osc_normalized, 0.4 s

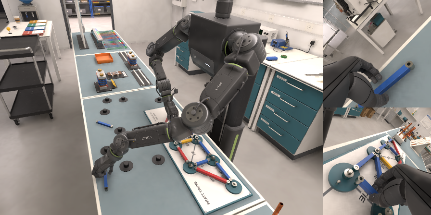R 221 -55 47, 1 2 -100, -10 99 2, 7, tips 13 33 105, 18 53 106, 3 52 106, -9 34 56, -18 33 50. L 633 148 17, 0 0 -100, -100 10 0, 30, tips 13 -18 104, 20 -61 106, 6 -61 105, -8 -34 56, -18 -33 50. Base. Camera 639 757 737, -33 -77 -55, -93 37 3

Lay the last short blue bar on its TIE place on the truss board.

[0.002, -0.003, -0.036, 0.000, 0.000, 0.000, 1.00, 0.000, 0.000, 0.000, 0.000, 0.000, 0.000, 0.000, 0.000, 0.000, 0.000, 0.000, 0.000, 0.000, 0.000, 0.000, -0.001, 0.001, -0.005, 0.000, 0.000, 0.000, 0.25, 0.000, 0.000, 0.000, 0.000, 0.000, 0.000, 0.000, 0.000, 0.000, 0.000, 0.000, 0.000, 0.000, 0.000, 0.000, 0.000, 0.000, 0.000]
